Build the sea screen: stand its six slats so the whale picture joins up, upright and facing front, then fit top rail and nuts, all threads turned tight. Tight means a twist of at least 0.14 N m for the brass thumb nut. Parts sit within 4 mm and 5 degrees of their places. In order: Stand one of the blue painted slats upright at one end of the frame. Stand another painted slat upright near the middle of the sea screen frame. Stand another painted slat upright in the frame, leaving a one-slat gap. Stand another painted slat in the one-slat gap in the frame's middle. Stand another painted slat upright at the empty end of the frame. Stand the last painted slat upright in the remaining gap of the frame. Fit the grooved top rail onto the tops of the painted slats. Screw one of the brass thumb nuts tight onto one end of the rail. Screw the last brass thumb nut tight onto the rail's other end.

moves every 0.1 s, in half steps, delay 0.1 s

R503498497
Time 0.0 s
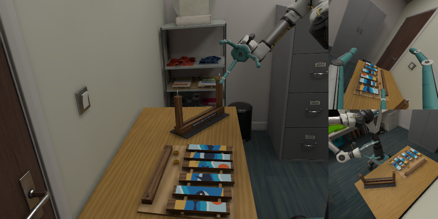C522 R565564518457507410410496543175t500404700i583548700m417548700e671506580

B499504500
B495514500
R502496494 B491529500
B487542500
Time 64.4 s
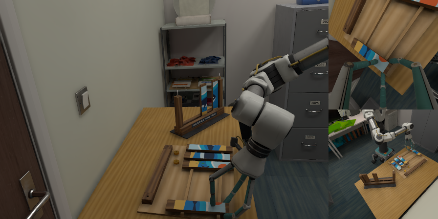C522 R532638405459591507590542484039t500477699i524513700m475513700e588570485

Rt500505497i486494495m514494495
Rt500510497i482491494m518492494
Rm517493495
hold
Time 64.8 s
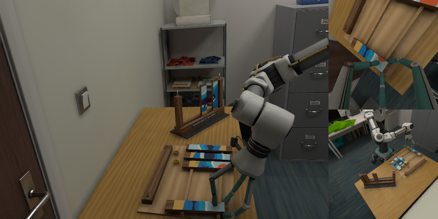C522 R532638405459591507590542484033t500483696i523509699m476509698e588570485

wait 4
R503496499
R503490499
R500478500501500498500
R496462500500500496500
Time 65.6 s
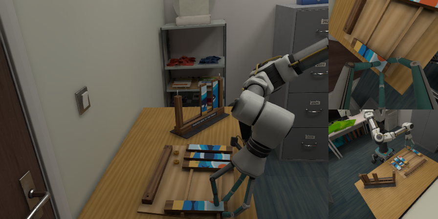C522 R532637405459591507590541484030t500485695i523507698m476508698e588570486

R487442501499500491500
R480424503499500487500
R464404506496500482500
R450390507496500475500
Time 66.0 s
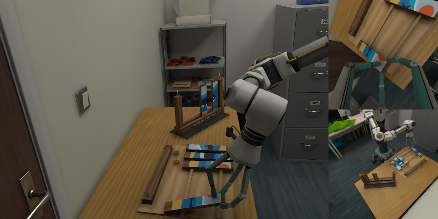C522 R530628406464593506592537484030t500486695i523507698m476508698e586567485

R434384510494500470500
R421386511495500466500
R410394513495500468500
R403404513495500473500
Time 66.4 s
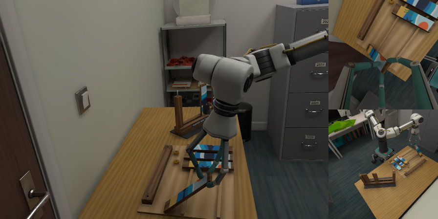C522 R520612408480598504596521483030t500486695i523507698m476508698e579557482

R403412515495498479500
R408416517497498486500
R424420525498492493500
R443426534500486496500
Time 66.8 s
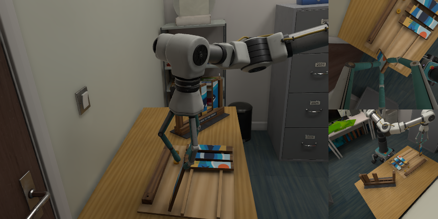C522 R505598410492600501598508484030t500486695i523507698m476508698e572546473

R466436556501472498500
R489450575501460498500
R511466598501446498500
R526480614501434498500
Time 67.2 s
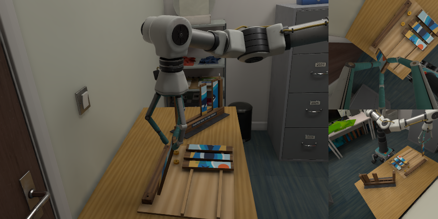C522 R499589419494600500600506499030t500486695i523507698m476508698e570538474

R537488625501426496500
R541494631502422494500
R545496632505420493500
R545498632507420494500
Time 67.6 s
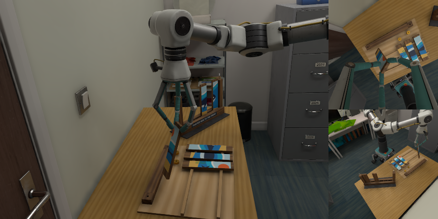C522 R505587439496600499592504538030t500486695i523507698m476508698e576537490

R544498629507420492500
R544498629509422493500e553474582
R544498627512422492500e553470575
R544496627514422492500
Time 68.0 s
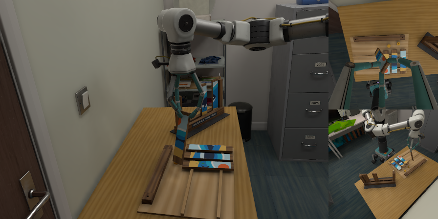C522 R511587460500600502567499574030t500486695i523507698m476508698e584535504

R544496627514422492500
R544498627515420493500
R546498628517420494500
R547498626518422496500
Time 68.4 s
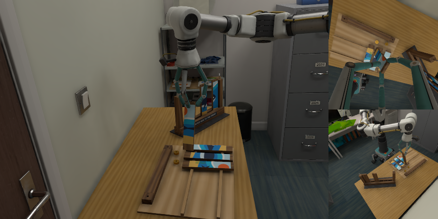C522 R518588482501600510530491595030t500486695i523507698m476508698e594531516

R547498626522422499500
R547498626523422502500
R548498624524424505500
R548498623526424505500
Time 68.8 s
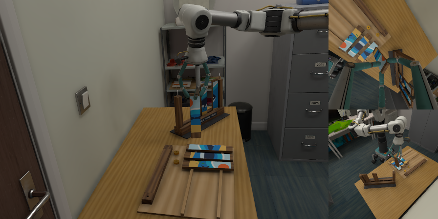C522 R525588503494598520488480597030t500486695i523507698m476508698e606528526

R547500620525428507500
R542500618525430507500
R530500614521438506500
R514500606518448504500
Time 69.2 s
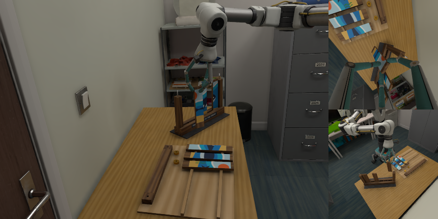C522 R530588523481594528453466582030t500486695i523506698m476507698e624525536

R496502592514462503500
R480502576509476503500
R471500560
R473500545
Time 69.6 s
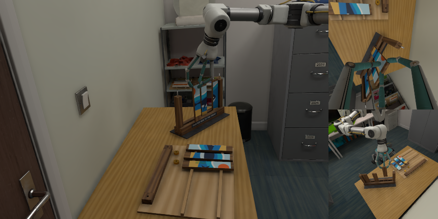C522 R529589538473592529439460568030t500486695i523506698m476507698e635524540

R479500528
R487498517
hold
R497496501
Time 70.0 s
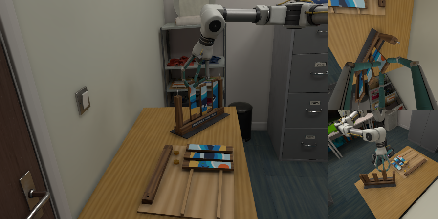C522 R525589543473591530438460567030t500486695i523506698m476507698e633524540

hold
hold
hold
hold
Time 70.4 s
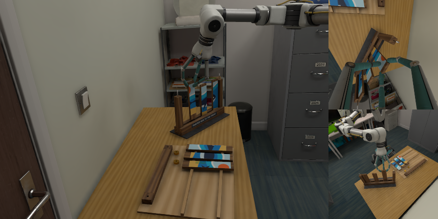C522 R525589544472591530438459567030t500486695i523506698m476507698e633524540

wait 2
R501496496
R501496496500498500500
hold
R503496497
hold
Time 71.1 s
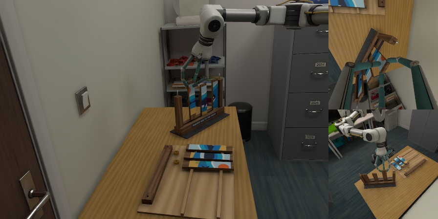C522 R525589543472591530437459567030t500486695i523506698m476507698e633524540

hold
hold
hold
hold
hold
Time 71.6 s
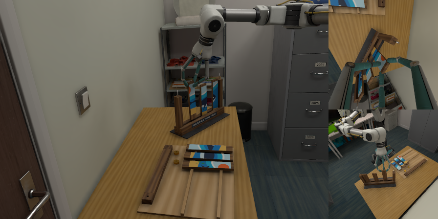C522 R525589543472591530437459567030t500486695i523506698m476507698e633524540

hold
hold
hold
hold
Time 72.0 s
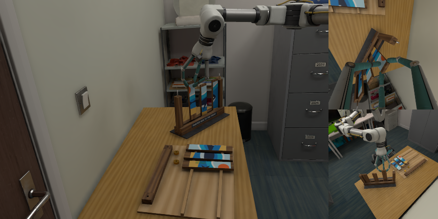C522 R525589543472591530437459567030t500486695i523506698m476507698e633524540

hold
hold
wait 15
R501496498500502500500
R497498501
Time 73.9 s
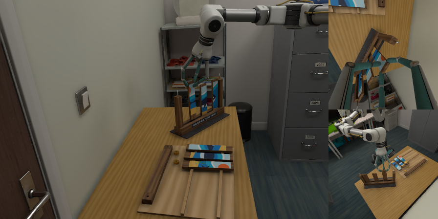C522 R525589543472591530437459567030t500486695i523506698m476507698e633524540

R495500502500504500500
R493502502500504500500
R495504502500504500500
R497506501
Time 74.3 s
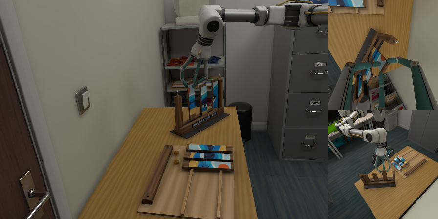C522 R524590544473592530439460568030t500486695i523506698m476507698e632525539

R500510500
R501512498
R503512499
R503510499
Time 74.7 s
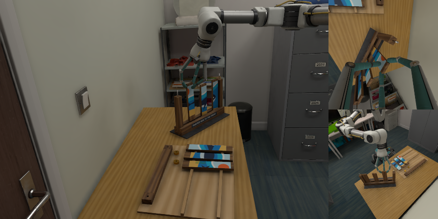C522 R524592544473592530439460568030t500486695i523506698m476507698e631525539

hold
hold
hold
hold
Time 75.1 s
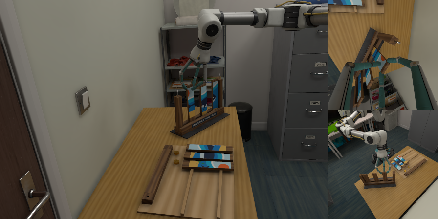C522 R524593544473592530439460568030t500486695i523506698m476507698e631526539

hold
R501500498
R501504498
R501508498
R501512498
R501514498
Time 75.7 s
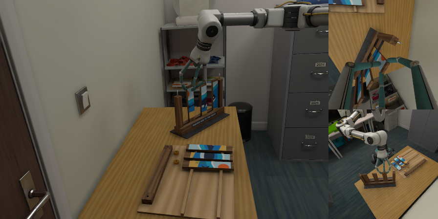C522 R523594545473592530439460568030t500486695i523506698m476507698e631526539

R501514498i484497496
R503512497t500495502i490500498m511500498
R503510497t500486503i500506500m501505500
R503506497t500481503i507510501m494509501
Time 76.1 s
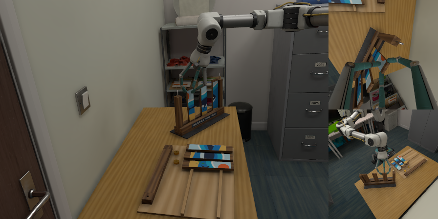C522 R523597545473592530439460568031t500484696i523506698m476508698e631526539

Rt500485502i508511501m493509501
R501498498t500493501i507508501m494507501
R500492500i502503500m498503500
R500482500i500499500m499500500
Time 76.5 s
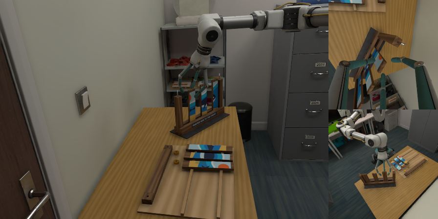C522 R523598545473592530439460568059t500465699i531518699m469518699e631527539

R500474500i499499500m500499500
R501476498
hold
hold
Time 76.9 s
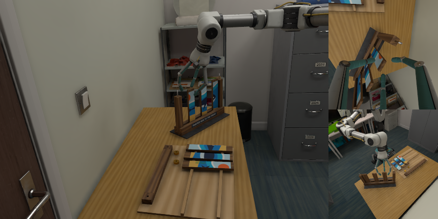C522 R523595545473591530439460568059t500465699i531518699m469518699e631526539

hold
hold
R504488495
R508482490499502502500
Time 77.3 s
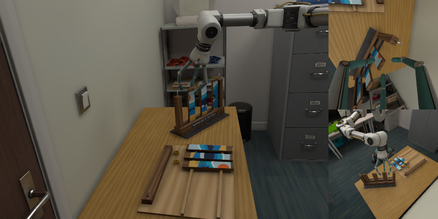C522 R523595545473592530439460568059t500465699i531518699m469518699e631526539

R513474481497508503500
R517470472493518506500
R516474463488532510500
R512482455482544515500
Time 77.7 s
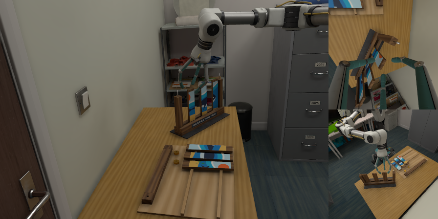C522 R524592543473592530442460571059t500465699i531518699m469518699e632525539

R509492452476556519500
R509502448473564522500
R507510447473568522500
R507512447470570523500
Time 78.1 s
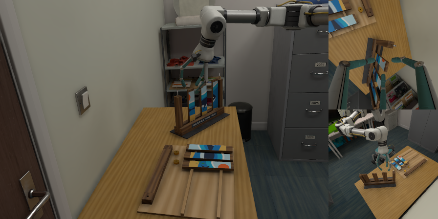C522 R526591536472592527468465588059t500465699i531518699m469518699e632525539

R505516446470570523500
R503520446470570523500
R501528445471570521500
R496536443469570520500
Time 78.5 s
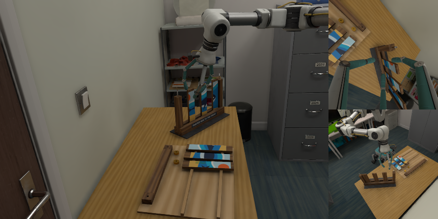C522 R526593527470593523508478597059t500465699i531518699m469518699e633527539

R494546442470572519500
R491554439468572518500
R489558438468570518500
R486556439468570516500
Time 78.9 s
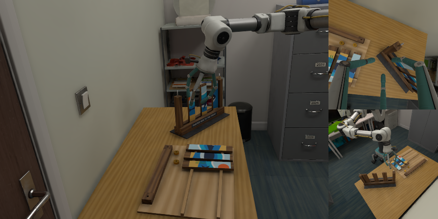C522 R525601518469593520546497589059t500465699i531518699m469518699e630530538

R483554442468570516500
R480552446469570514500e471526485
R476550449467572513500
R476548450467572513500
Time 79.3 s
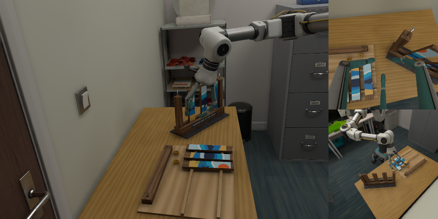C522 R522610509467593516575516564059t500465699i531518699m469518699e626534536

R474548450465572513500
R474550450465572513500
R473550452467570513500
R476550455470568512500
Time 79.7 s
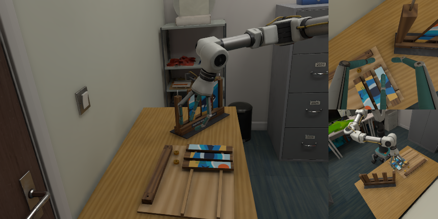C522 R518618501467594511592530526059t500465699i531518699m469518699e621539533

R479548460472558511500
R485544467478546509500
R491536478485532507500
R495528485
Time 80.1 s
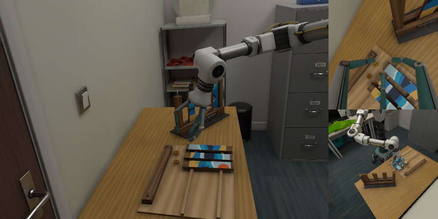C522 R514626495464593509593536489059t500465699i531518699m469518699e618545530

R498516493
hold
R503500497500502500500
R503498497
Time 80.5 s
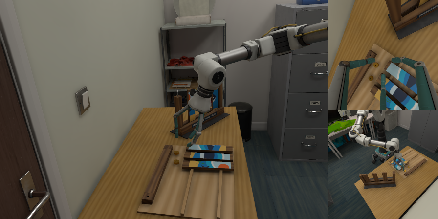C522 R513630493463593508591537481059t500465699i531518699m469518699e617547529

hold
hold
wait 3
R501502498
R501508498
